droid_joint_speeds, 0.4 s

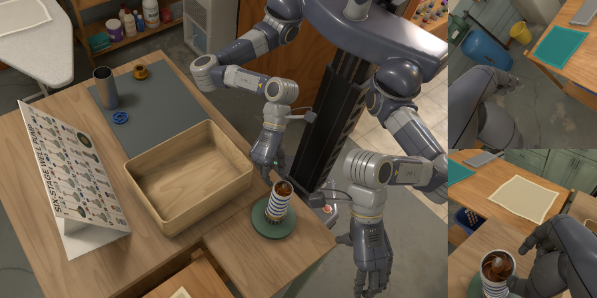R joints 2 81 -66 95 48 -86 86, 460 150 228, -5 42 -90, 99 11 0, 20, tips 15 22 124, 15 70 125, 7 44 65, -10 41 58, -22 41 52. L joints 52 101 -61 69 51 -109 63, 556 438 330, -1 0 -100, -50 -87 0, 96, tips 15 12 123, 21 -106 124, 4 -106 125, -13 -107 122, -28 -104 102. Torso joints 580. Base. Camera 965 438 1126, -42 -41 -81, -74 67 5

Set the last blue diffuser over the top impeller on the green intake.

[0.47, -0.01, 0.05, 0.42, -0.04, -0.36, 0.34, 0.56, 0.000, -0.015, 0.000, 0.000, 0.016, 0.000, -0.002, 0.003, 0.014, 0.000, 0.001, 0.011, 0.001, -0.002, 0.007, 0.00, 0.00, 0.00, 0.00, 0.00, 0.01, -0.01, 0.00, 0.000, 0.000, 0.000, 0.000, 0.000, 0.000, 0.000, 0.000, 0.000, 0.000, 0.000, 0.000, 0.000, 0.000, 0.000, 0.000, 0.000, 0.000, 0.000]
